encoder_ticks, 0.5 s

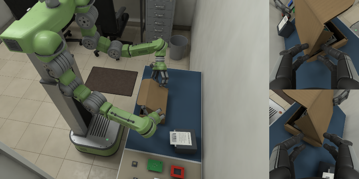R joints 20 4 61 38 97 -137 6, 560 -193 108, 10 69 -72, 77 41 50, 53, tips 19 -36 146, 18 33 146, -18 36 147, -18 -34 147. L joints 4 -4 56 55 87 -122 12, 555 51 101, 11 -70 -71, -77 39 -50, 30, tips 18 24 146, 18 -22 145, -18 -21 146, -18 16 144. Torso joints 682. Base. Camera 607 -771 1091, -16 60 -79, 98 21 -5
2280,2088,2743,2477,3154,489,2117,53,19,-36,146,18,33,146,-18,36,147,-18,-34,147,2092,2002,2689,2670,3043,663,2188,30,18,24,146,18,-22,145,-18,-21,146,-18,16,144,682,0,0,2048

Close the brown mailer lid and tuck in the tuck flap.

2212,1817,2983,2789,3043,456,2300,65,19,-41,146,18,41,146,-18,41,147,-18,-39,147,2091,2002,2687,2669,3041,664,2188,25,18,21,146,18,-20,146,-18,-19,146,-18,18,145,683,0,0,2048
